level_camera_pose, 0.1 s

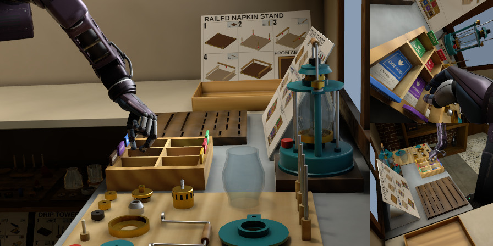R -126 376 1325, -20 91 -35, 96 12 -25, 7, tips 13 30 104, 20 49 105, 5 49 105, -8 34 55, -18 33 50. Base. Camera 1263, -1 24 97, 100 6 0
R468594581480591465596512475007t500500500i500500500m500500500r500500500l500500500 B500500500

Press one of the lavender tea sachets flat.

R468600582479591464596512475008
